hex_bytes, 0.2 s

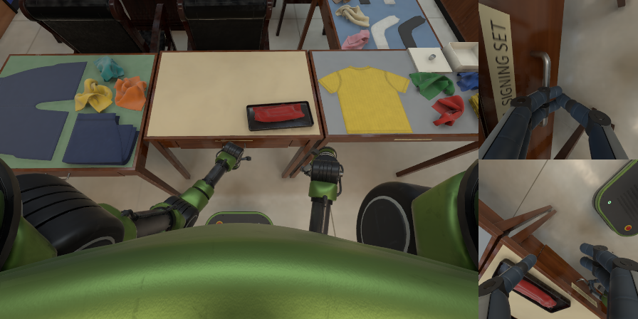R 301 756 284, 0 97 26, -64 20 -75, 66, tips 0 -42 145, 12 41 147, -12 41 147. L -29 962 414, -1 76 65, 0 65 -76, 0, tips 0 5 145, 12 -3 146, -12 -2 146. Base. Head 0 69. Camera 1639, 0 93 36, 100 0 0

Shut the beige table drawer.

8008008008008008006E78007D28008008388008008388007FF8227D0800800800FFF800800800800800800800800800800800800800800
